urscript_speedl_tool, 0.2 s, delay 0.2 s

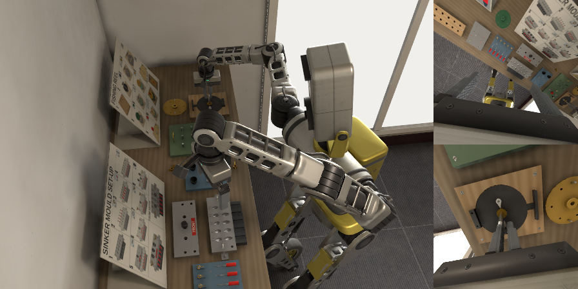R -80 1298 1412, 0 100 0, -99 0 -10, 9. L -38 863 610, 0 100 0, -45 0 89, 110. Base. Camera 2166, -2 76 65, 100 3 0

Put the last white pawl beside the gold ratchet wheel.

speedl(in_tool([0.000, 0.000, 0.000, 0.01, 0.00, 0.02]), a=5) # right
rq_move(254) # right
speedl(in_tool([0.000, 0.000, 0.000, 0.00, 0.00, 0.00]), a=5) # left
rq_move(0) # left
set_base([0.000, 0.000, 0.00])
